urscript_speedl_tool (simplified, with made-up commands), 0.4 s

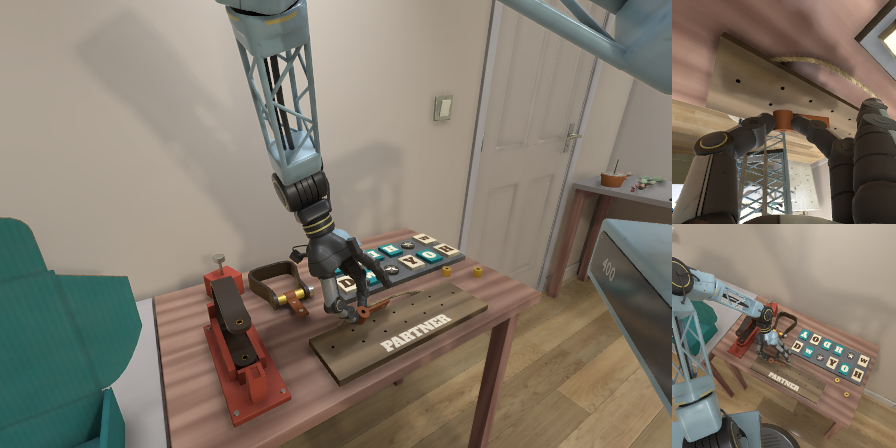R 35 415 557, 38 92 -11, 49 -10 87, 19, tips 0 -23 176, 30 103 174, 0 19 178, -30 95 176. Camera 497, -1 38 93, 100 2 0

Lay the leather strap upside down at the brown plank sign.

speedl(in_tool([0.003, 0.081, 0.014, 0.51, -0.65, 0.59]), a=5)
rq_move(248)
set_thumb([0.000, 0.000, 0.000])
set_index([0.000, 0.000, 0.000])
set_middle([0.000, 0.000, 0.000])
set_ring([0.000, 0.000, 0.000])
